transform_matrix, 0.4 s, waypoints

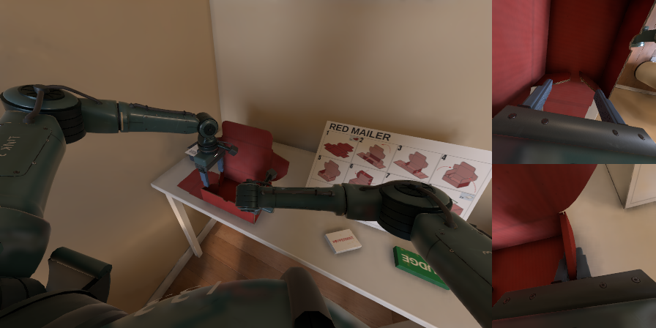R 479 59 26, 60 -12 -79, -20 -98 0, 10. L 501 258 77, 0 0 -100, -98 21 0, 80. Base. Camera 105 21 511, 74 21 -64, 27 -96 0
right matrix: 0.771 -0.202 0.604 0.479 -0.160 -0.979 -0.124 0.059 0.617 -0.001 -0.787 0.026; gripper: 0.010
left matrix: -0.213 -0.977 0.001 0.501 -0.977 0.213 0.004 0.258 -0.004 0.000 -1.000 0.077; gripper: 0.080
base: 0.000 0.000 0.000

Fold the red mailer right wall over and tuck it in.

right matrix: 0.759 -0.186 0.624 0.484 -0.140 -0.983 -0.122 0.056 0.636 0.005 -0.772 0.003; gripper: 0.007
left matrix: -0.214 -0.977 -0.020 0.500 -0.977 0.214 0.002 0.259 0.002 0.020 -1.000 0.062; gripper: 0.081
